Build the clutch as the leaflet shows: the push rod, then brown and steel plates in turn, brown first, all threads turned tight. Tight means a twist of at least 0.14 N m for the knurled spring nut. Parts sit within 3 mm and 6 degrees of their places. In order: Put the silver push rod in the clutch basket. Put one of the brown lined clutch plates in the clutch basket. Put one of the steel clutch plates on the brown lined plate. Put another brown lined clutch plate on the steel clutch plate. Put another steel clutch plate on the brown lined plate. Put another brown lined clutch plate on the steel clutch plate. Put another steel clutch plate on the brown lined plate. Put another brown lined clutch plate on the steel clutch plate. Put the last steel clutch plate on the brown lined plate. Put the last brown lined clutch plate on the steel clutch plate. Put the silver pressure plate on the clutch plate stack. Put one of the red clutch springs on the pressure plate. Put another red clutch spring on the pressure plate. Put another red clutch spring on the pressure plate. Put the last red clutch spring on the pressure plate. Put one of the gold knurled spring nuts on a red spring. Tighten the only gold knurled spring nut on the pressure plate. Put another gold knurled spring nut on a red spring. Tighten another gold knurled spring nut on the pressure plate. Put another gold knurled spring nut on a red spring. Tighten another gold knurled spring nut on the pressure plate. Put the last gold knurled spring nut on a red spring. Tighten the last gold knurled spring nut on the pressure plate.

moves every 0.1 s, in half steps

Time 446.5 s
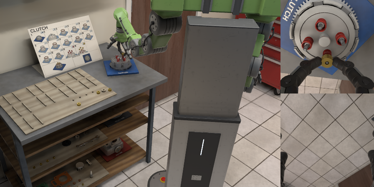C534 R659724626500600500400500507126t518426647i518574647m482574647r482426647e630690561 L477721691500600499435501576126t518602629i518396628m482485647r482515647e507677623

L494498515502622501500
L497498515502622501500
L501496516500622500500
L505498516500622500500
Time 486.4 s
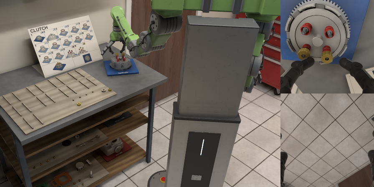C534 R659724626500600500400500507126t518426647i518574647m482574647r482426647e630690561 L472718688499600500405499469126t518601629i518396628m482472647r482527646e505678621

L516498509500386500500
L512498511500386500500
L509498514500384500500
L505498514501384498500
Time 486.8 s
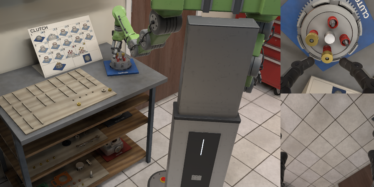C534 R659724626500600500400500507126t518426647i518574647m482574647r482426647e630690561 L475718691499600500467499406126t518601629i518396628m482472647r482527646e506677623

L502498514503386500500
L499498514502386501500
L497496515502386501500
L493498512500388500500
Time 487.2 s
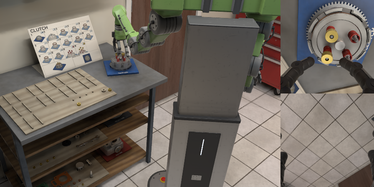C534 R659724626500600500400500507126t518426647i518574647m482574647r482426647e630690561 L475718694499600500546500411126t518601629i518396628m482472647r482527646e505675626

L491500509501398498500
L491502506502416501500
L494508501502450501500
L498512499
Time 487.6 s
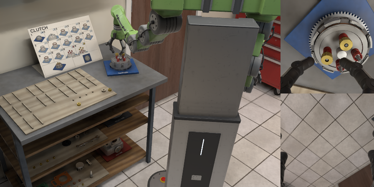C534 R659724626500600500400500507126t518426647i518574647m482574647r482426647e630690561 L473719696500600500587500451126t518601629i518396628m482472647r482527646e504673627

L501510498
hold
hold
hold
Lm500507501r500494501
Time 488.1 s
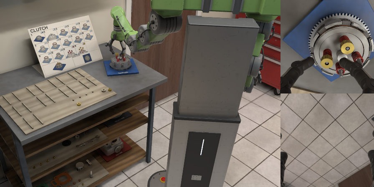C534 R659724626500600500400500507126t518426647i518574647m482574647r482426647e630690561 L473721696500600500588500452126t518601629i518396628m482472647r482527646e504673627

hold
L501498496500498500500m500507501r500493501
Lm500509500r500492500
Lm500509499r500491500
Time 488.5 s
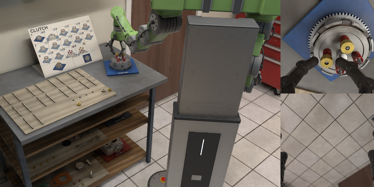C534 R659724626500600500400500507126t518426647i518574647m482574647r482426647e630690561 L473721696500600500588500453126t518601629i518396628m482480648r482521647e504674627

L501496498r500492499
Lm500506499
Lm500508498r500495499
Lm500511497r500492498
Lm500513496r500489497
Lm500513495r500487495
Lm500513495r500487495
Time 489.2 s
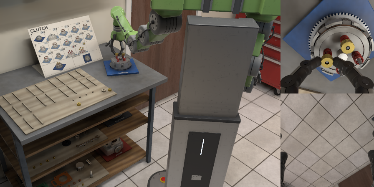C534 R659724626500600500400500507126t518426647i518574647m482574647r482426647e630690561 L473721696500600500588500453126t518601630i518396628m482485648r482515648e504674627

L502498497500506500500
L506498495500532500500
L509496491500562500500
L511496485500590500500
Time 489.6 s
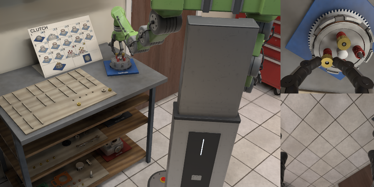C534 R659724626500600500400500507126t518426647i518574647m482574647r482426647e630690561 L474721695500600500570500429126t518601630i518396628m482485648r482515648e505674626

L512496484500606500500
L509498481500614500500
L505496479500614500500
L502496480500614500500
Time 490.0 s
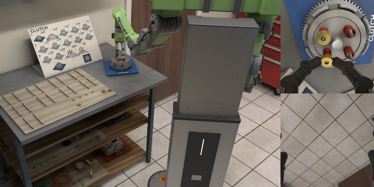C534 R659724626500600500400500507126t518426647i518574647m482574647r482426647e630690561 L475721692500600500508500400126t518601630i518396628m482485648r482515647e506677623

L499498482499614502500
L494498481499614502500
L493496483500616500500
L489496485500616500500
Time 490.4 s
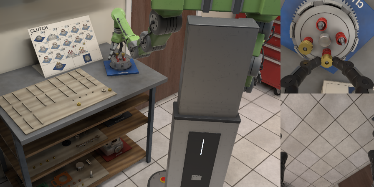C534 R659724626500600500400500507126t518426647i518574647m482574647r482426647e630690561 L474721689500600501433500426126t518601630i518396628m482485648r482515647e506679621

L487498488499614502500e493502500
L486498492499614502500
L485496494499614502500
L484496498500616500500
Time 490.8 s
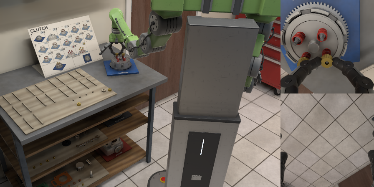C534 R659724626500600500400500507126t518426647i518574647m482574647r482426647e630690561 L470721687500600500400500508126t518601630i518396628m482485648r482515647e504679621

L484496501500616500500
L486496505500614500500
L487498508502614501500
L490496510502614501500
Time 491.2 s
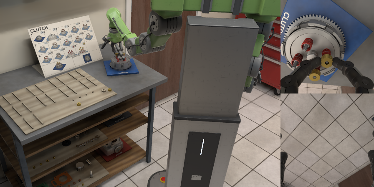C534 R659724626500600500400500507126t518426647i518574647m482574647r482426647e630690561 L467721689500600500438500578126t518601630i518396628m482485648r482515647e502676622

L493496512502616501500
L497498515499616502500
L499496514500614500500
L504496515502614501500
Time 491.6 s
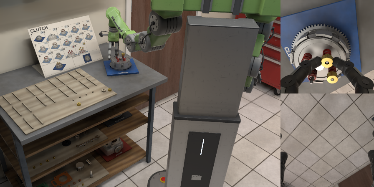C534 R659724626500600500400500507126t518426647i518574647m482574647r482426647e630690561 L466721692500600499514501599126t518601630i518396628m482485648r482515648e501671625

L508496513503612500500
L509496511502602501500
L509496509500584500500
L506496502500550500500
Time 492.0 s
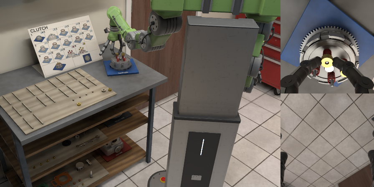C534 R659724626500600500400500507126t518426647i518574647m482574647r482426647e630690561 L468721695500600500572500569126t518601630i518396628m482485648r482515647e502669626

hold
hold
hold
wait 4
Lm500493500r500507500
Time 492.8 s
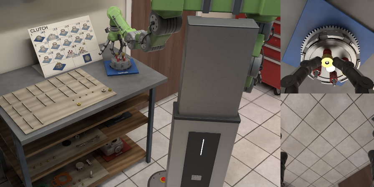C534 R659724626500600500400500507126t518426647i518574647m482574647r482426647e630690561 L468721695500600500574500567126t518601630i518396628m482485648r482515648e502669626

Lm500494499r500506499
Lr500506499
L502496497m500493499r500507499
Lm500491500r500508500
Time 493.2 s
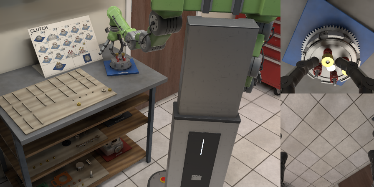C534 R659724626500600500400500507126t518426647i518574647m482574647r482426647e630690561 L468721695500600500574500567126t518601630i518396628m482479647r482522647e502669626

Lm500493500
hold
Lr500501500
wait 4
L501500498
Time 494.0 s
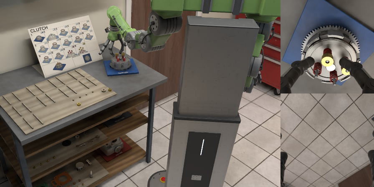C534 R659724626500600500400500507126t518426647i518574647m482574647r482426647e630690561 L468721695500600500574500567126t518601629i518396628m482472647r482528647e502669626

hold
hold
hold
L500486497500490500500
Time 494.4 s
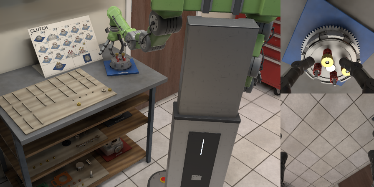C534 R659724626500600500400500507126t518426647i518574647m482574647r482426647e630690561 L468721695500600500574500567126t518601629i518396628m482472647r482528647e502669626

L501478496500476500500
L498480493502462501500
L497492490500450500500
L497498488500424500500
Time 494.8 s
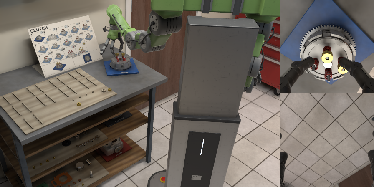C534 R659724626500600500400500507126t518426647i518574647m482574647r482426647e630690561 L467718694500600500556500583126t518601629i518396628m482472647r482528647e501669626

L496498485500400500500
L500500480500388500500
L501496481500386500500
L505498479500386500500
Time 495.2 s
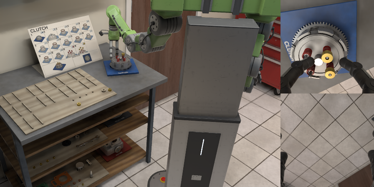C534 R659724626500600500400500507126t518426647i518574647m482574647r482426647e630690561 L466718691500600500484500599126t518601629i518396628m482472647r482528647e502672624

L509498481500386500500
L512498484500386500500
L514498488500386500500
L515500489500386500500
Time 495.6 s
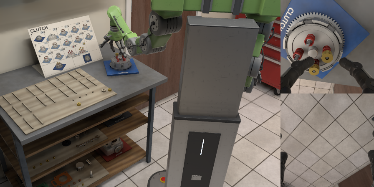C534 R659724626500600500400500507126t518426647i518574647m482574647r482426647e630690561 L468718688499600500417499556126t518601629i518396628m482472647r482528647e503676622

L517498493500386500500
L518498496501386498500
L518498499501386498500
L519498501500386497500
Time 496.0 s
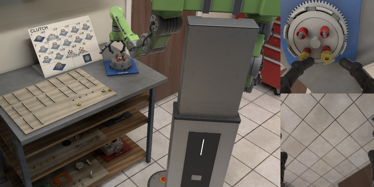C534 R659724626500600500400500507126t518426647i518574647m482574647r482426647e630690561 L472718687499600501402500478126t518601629i518396628m482472647r482528647e505678621

L518498506498386499500
L516498509500386500500
L511498513500386500500
L508498513500386500500
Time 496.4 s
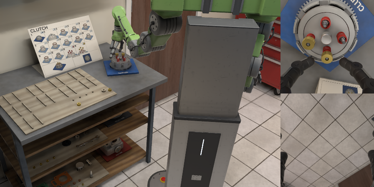C534 R659724626500600500400500507126t518426647i518574647m482574647r482426647e630690561 L475718690500600500449500414126t518601629i518396628m482472647r482528647e506678622

L505498514500386500500
L502498514502386501500
L499498514502386501500
L497496515503384500500
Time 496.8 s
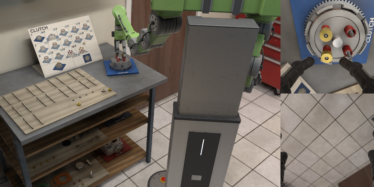C534 R659724626500600500400500507126t518426647i518574647m482574647r482426647e630690561 L475718693499600499527500404126t518601629i518396628m482472647r482528647e505676625

L493496512503388500500
L491500509502400501500
L491504506500416500500
L495508504500450500500
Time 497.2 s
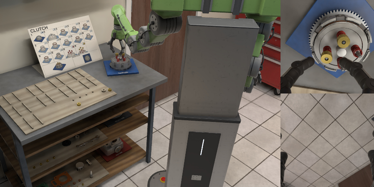C534 R659724626500600500400500507126t518426647i518574647m482574647r482426647e630690561 L473719696500600500584500445126t518601629i518396628m482472647r482528647e504674627

L498514499502480501500
L502510497
hold
hold
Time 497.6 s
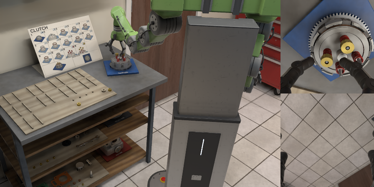C534 R659724626500600500400500507126t518426647i518574647m482574647r482426647e630690561 L473721696499600500588500453126t518601629i518396628m482472647r482528647e504674627

Lm500507501r500493501
hold
Lm500507501r500493501
Lm500509499r500491499
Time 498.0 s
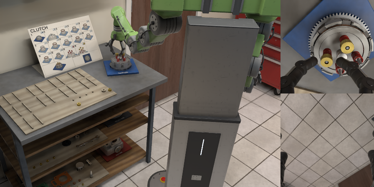C534 R659724626500600500400500507126t518426647i518574647m482574647r482426647e630690561 L473721696499600500588501453126t518601629i518396628m482478648r482522648e504674627

Lm500509499r500491499
hold
Lm500506500
Lm500508498r500494499
Lm500511497r500492498
Lm500513495r500490497
Lm500513495r500488496
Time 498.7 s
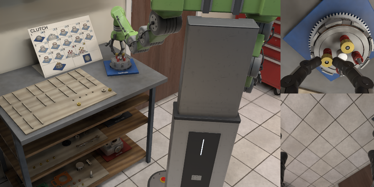C534 R659724626500600500400500507126t518426647i518574647m482574647r482426647e630690561 L473721696499600500588501453126t518601630i518396628m482485648r482515648e504674627

Lm500513495r500487495
L502498497500506500500m500513495
L506498495501532498500
L509500491501564498500
L511500488500590500500
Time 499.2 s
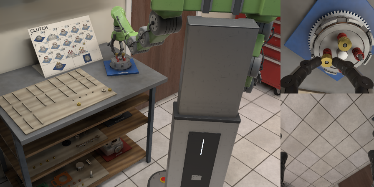C534 R659724626500600500400500507126t518426647i518574647m482574647r482426647e630690561 L473721695500600501580500440126t518601630i518396628m482485648r482515647e505675626

L511498485500606500500
L509498481500614500500
L504498481500616500500
L501500481499614502500
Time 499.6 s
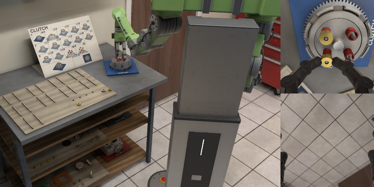C534 R659724626500600500400500507126t518426647i518574647m482574647r482426647e630690561 L475721692500600501508501400126t518601630i518396628m482485648r482515647e506678624

L500500480499614502500
L496498482500616500500
L492498484498616499500
L488498486500614500500
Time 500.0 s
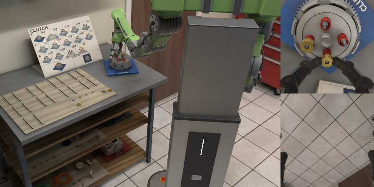C534 R659724626500600500400500507126t518426647i518574647m482574647r482426647e630690561 L474721689500600500433500426126t518601630i518396628m482485647r482515647e506679621

L487500488500614500500
L486498492500614500500e494500498
L485498494499616502500e493498502
L484500498499616502500e493494502
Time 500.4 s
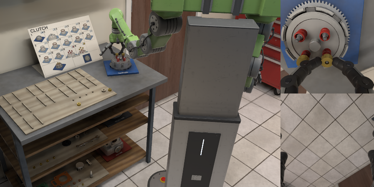C534 R659724626500600500400500507126t518426647i518574647m482574647r482426647e630690561 L471721687500600500400500498126t518601630i518396628m482485647r482515647e504679621

L486498502500616500500e492488504
L486498505500614500500e493486507
L487498508502614501500e493488510
L490498510502614501500
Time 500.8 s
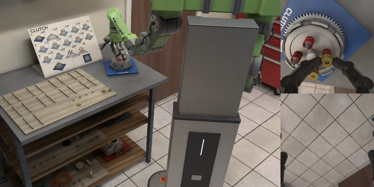C534 R659724626500600500400500507126t518426647i518574647m482574647r482426647e630690561 L467721689501600500430500572126t518601630i518396628m482485647r482515647e502676622

L493498512502614501500
L497498515502614501500
L501498516502616501500
L504498515502616501500
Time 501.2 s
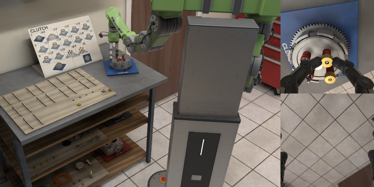C534 R659724626500600500400500507126t518426647i518574647m482574647r482426647e630690561 L466721692500600500505500600126t518601630i518396628m482485647r482515647e501673625

L507498515500612500500
L509498511500600500500
L510498507502584501500
L508498503502550501500
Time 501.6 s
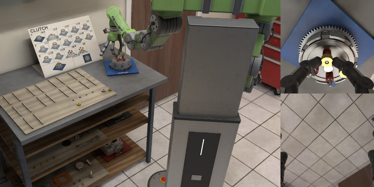C534 R659724626500600500400500507126t518426647i518574647m482574647r482426647e630690561 L467721695500600500569500572126t518601630i518396628m482485647r482515647e501670627

hold
hold
hold
Lm500493500r500507500
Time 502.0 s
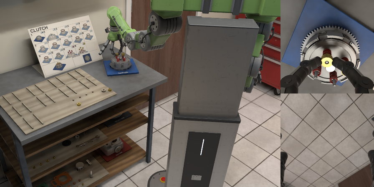C534 R659724626500600500400500507126t518426647i518574647m482574647r482426647e630690561 L468721695500600500575500566126t518601630i518396628m482485647r482515647e502670627

Lm500494499r500506499
Lm500494499
Lm500493499r500508499
Lm500492500r500508500
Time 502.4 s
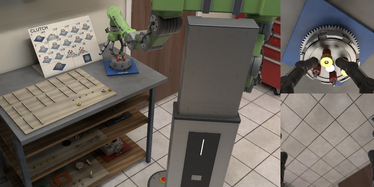C534 R659724626500600500400500507126t518426647i518574647m482574647r482426647e630690561 L468721695500600500575500567126t518601630i518396628m482477646r482523646e502670627

hold
hold
hold
hold
L500486497500490500500
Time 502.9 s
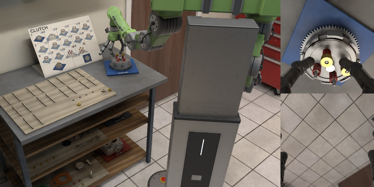C534 R659724626500600500400500507126t518426647i518574647m482574647r482426647e630690561 L468721695500600500575500567126t518601629i518396628m482472647r482527646e502670627

L498476496500478500500
L498480493500462500500
L497492490500450500500
L496498485500424500500
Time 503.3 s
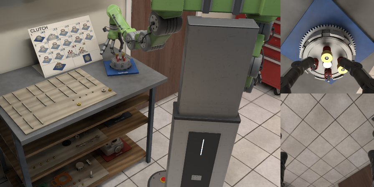C534 R659724626500600500400500507126t518426647i518574647m482574647r482426647e630690561 L467718694500600500556500583126t518601629i518396628m482472647r482527646e501669626

L495498484500400500500
L499498482500388500500
L501498481500386500500
L507498480500386500500
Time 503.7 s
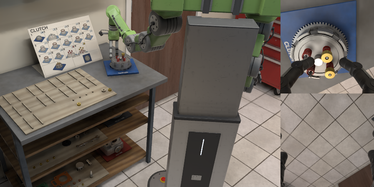C534 R659724626500600500400500507126t518426647i518574647m482574647r482426647e630690561 L466718691500600501485499599126t518601629i518396628m482472647r482527646e501673624

L509498481500386500500
L512498484500386500500
L515498486498386499500
L517498490498386499500
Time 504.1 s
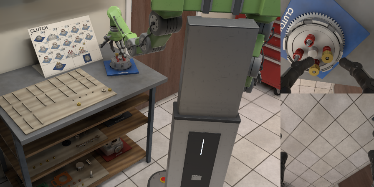C534 R659724626500600500400500507126t518426647i518574647m482574647r482426647e630690561 L468718688500600501424499565126t518601629i518396628m482472647r482527646e503676622

L517498493500386500500
L518498496500386500500
L518498499500386497500
L518498503501386498500
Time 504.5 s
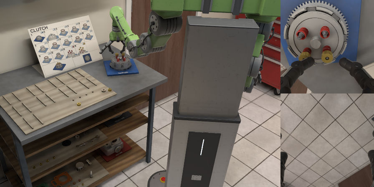C534 R659724626500600500400500507126t518426647i518574647m482574647r482426647e630690561 L471718687500600500401500489126t518601629i518396628m482472647r482527646e504678621

L516500505500386500500
L514498508500386500500
L511496513500386500500
L509498514500386500500
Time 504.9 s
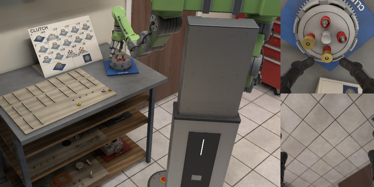C534 R659724626500600500400500507126t518426647i518574647m482574647r482426647e630690561 L474718690500600500449500414126t518601629i518396628m482472647r482527646e506679622

L507498515501386498500
L502498514501386498500
L499496514500386500500
L495498514500384500500
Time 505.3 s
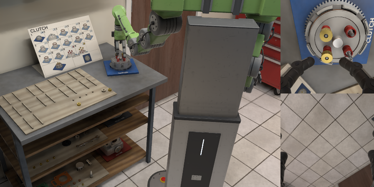C534 R659724626500600500400500507126t518426647i518574647m482574647r482426647e630690561 L475718693500600500527500404126t518601629i518396628m482472647r482527646e505676625

L493498512500388500500
L491500509502400501500
L493502507502416501500
L496510502503450500500
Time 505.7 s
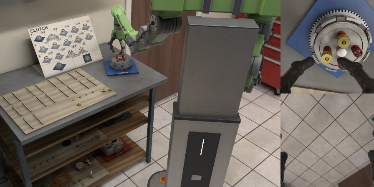C534 R659724626500600500400500507126t518426647i518574647m482574647r482426647e630690561 L473719696500600500584500445126t518601629i518396628m482472647r482527646e504674627

L498514499503480500500
L501512496
hold
hold
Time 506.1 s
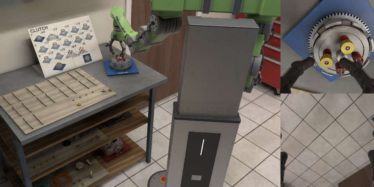C534 R659724626500600500400500507126t518426647i518574647m482574647r482426647e630690561 L473721696500600500588500453126t518601629i518396628m482472647r482527646e504675627

hold
Lm500507501r500493501
hold
Lm500507501r500493501
Lm500509500r500491500
